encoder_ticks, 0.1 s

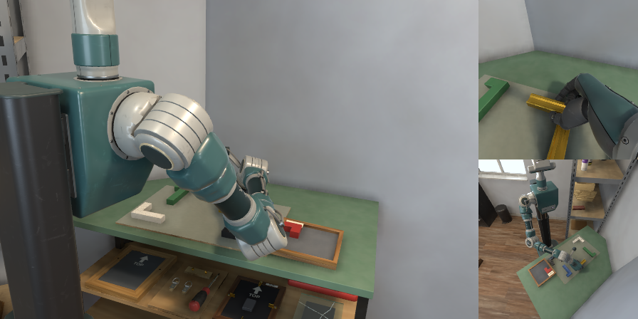R joints 36 12 -41 77 46 -51 30, 609 102 877, -14 56 -82, 97 24 0, 12, tips 15 29 124, 15 66 125, 7 44 74, -10 40 66, -22 39 59. Torso joints 760. Base. Camera -389 -577 1428, 80 50 -33, 54 -84 3
2459,2179,1583,2921,2567,1463,2385,12,15,29,124,15,66,125,7,44,74,-10,40,66,-22,39,59,760,0,0,2048

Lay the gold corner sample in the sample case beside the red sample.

2460,2180,1584,2924,2566,1460,2387,0,16,44,119,17,52,121,7,44,72,-10,40,63,-21,39,56,760,0,0,2048
